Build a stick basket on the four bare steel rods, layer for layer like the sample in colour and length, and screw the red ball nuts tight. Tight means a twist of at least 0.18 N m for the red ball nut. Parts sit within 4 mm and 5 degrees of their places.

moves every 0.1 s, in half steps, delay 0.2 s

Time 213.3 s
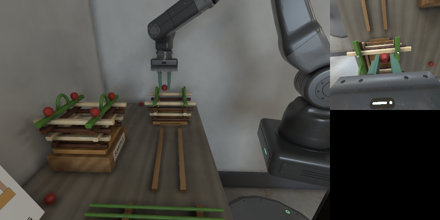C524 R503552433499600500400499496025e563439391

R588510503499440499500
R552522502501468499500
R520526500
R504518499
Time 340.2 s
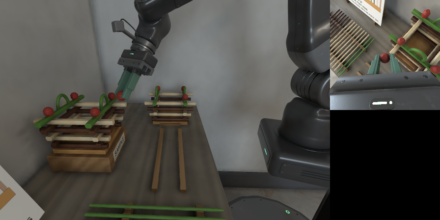C524 R472536363460582458427500569025e570433371

R527504619501444499500
R527510619501446499500
R525514619501448499500
R523518618500450500500
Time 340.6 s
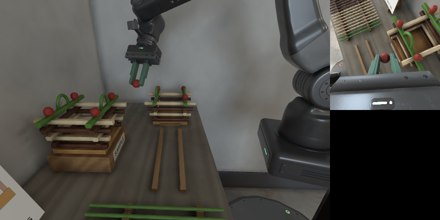C524 R478535388481582446406500533025e562439385

R522526616500452500500
R522534616501454499500
R522542610501456499500
R520550598500462500500
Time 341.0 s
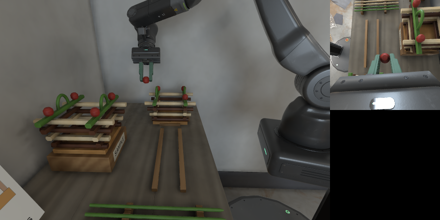C524 R483539414503582442400499495025e551450400

R521560572500472500500
R519562540501482499500
R514548509503492500500
R509530492
